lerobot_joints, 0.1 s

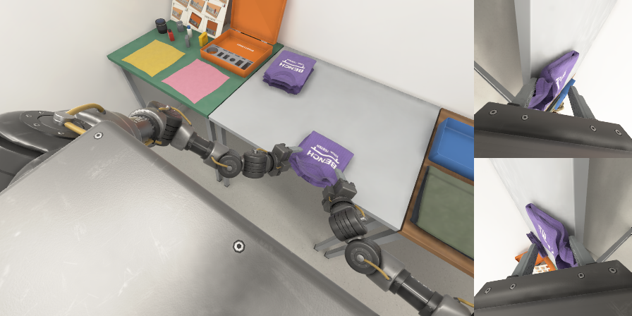R joints 37 24 -92 92 32 -42 -29, 560 -44 44, 81 36 -46, -50 1 -87, 62. L joints 41 33 -96 95 28 -36 -22, 563 108 44, 80 -39 -46, 50 -1 87, 62. Torso joints 836. Base. Camera 105 40 716, 42 31 -86, 59 -81 0
{"right_j1.pos": 36.7, "right_j2.pos": 24.0, "right_j3.pos": -91.9, "right_j4.pos": 92.3, "right_j5.pos": 31.8, "right_j6.pos": -41.5, "right_j7.pos": -29.2, "right_grip.pos": 56, "left_j1.pos": 40.7, "left_j2.pos": 33.3, "left_j3.pos": -96.4, "left_j4.pos": 95.4, "left_j5.pos": 28.5, "left_j6.pos": -35.7, "left_j7.pos": -21.9, "left_grip.pos": 57, "t1.pos": 835.9, "forward.pos": 0.0, "left.pos": 0.0, "turn_left.pos": 0.0}

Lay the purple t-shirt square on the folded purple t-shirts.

{"right_j1.pos": 36.6, "right_j2.pos": 23.9, "right_j3.pos": -92.0, "right_j4.pos": 92.1, "right_j5.pos": 32.0, "right_j6.pos": -41.3, "right_j7.pos": -29.3, "right_grip.pos": 56, "left_j1.pos": 40.6, "left_j2.pos": 33.2, "left_j3.pos": -96.4, "left_j4.pos": 95.3, "left_j5.pos": 28.7, "left_j6.pos": -35.6, "left_j7.pos": -22.1, "left_grip.pos": 57, "t1.pos": 835.9, "forward.pos": -0.1, "left.pos": 0.0, "turn_left.pos": 0.0}
